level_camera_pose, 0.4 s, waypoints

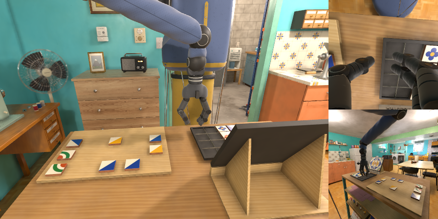R 130 364 733, 1 100 -1, 100 0 9, 38, tips 0 -31 177, 15 29 178, -15 29 178. Camera 1296, -1 39 92, 100 2 0
R533591433501600499600500509038t500500500i500500500m500500500

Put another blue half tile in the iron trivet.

R495591428500600499600500509037t500501501i500500499
